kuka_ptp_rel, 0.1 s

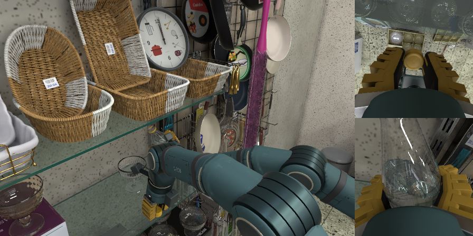R joints -25 69 -30 55 45 -32 -62, 893 -78 137, 98 -18 0, -15 -85 51, 54. L joints -12 42 -4 73 -22 58 19, 685 130 88, 21 0 -98, 1 -100 0, 27. Torso joints 141. Camera 217 520 661, 63 -65 -43, -72 -70 -1

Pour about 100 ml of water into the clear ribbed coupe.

R: PTP_REL {A1 -1.05, A2 1.08, A3 -0.80, A4 -0.59, A5 5.63, A6 -2.15, A7 -6.78}
R: GRIP(41.3)
L: PTP_REL {A1 -1.54, A2 -1.56, A3 -1.10, A4 0.91, A5 -0.03, A6 1.11, A7 3.63}
L: GRIP(20.8)
